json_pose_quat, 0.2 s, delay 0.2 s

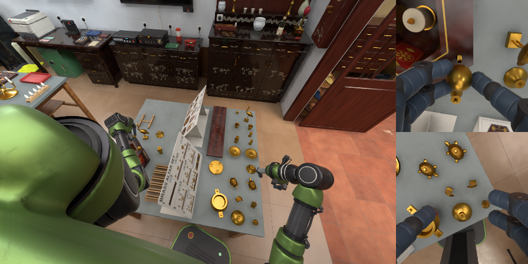R 463 -126 1146, 17 -2 -99, -9 -100 0, 53, tips 0 -36 145, 12 35 146, -12 34 146. L 420 679 1005, 1 0 -100, 90 44 0, 17, tips 0 17 145, 12 -18 146, -12 -16 146. Base. Head 28 53. Camera 99 37 1820, 53 28 -80, 47 -88 0
{"right": {"position": [0.463, -0.126, 1.146], "rotation": [0.006, 0.995, -0.046, 0.085], "gripper": 0.053, "thumb": [0.000, -0.036, 0.145], "index": [0.012, 0.035, 0.146], "middle": [-0.012, 0.034, 0.146]}, "left": {"position": [0.420, 0.679, 1.005], "rotation": [0.002, 0.530, 0.848, 0.001], "gripper": 0.017, "thumb": [0.000, 0.017, 0.145], "index": [0.012, -0.018, 0.146], "middle": [-0.012, -0.016, 0.146]}, "base": [0.000, 0.000, 0.000], "head": [0.488, 0.919]}

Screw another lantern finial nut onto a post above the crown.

{"right": {"index": [0.012, 0.035, 0.147], "middle": [-0.012, 0.035, 0.146]}, "left": {"position": [0.417, 0.684, 1.000], "gripper": 0.002, "thumb": [0.000, 0.009, 0.143], "index": [0.012, -0.012, 0.144], "middle": [-0.012, -0.009, 0.144]}}
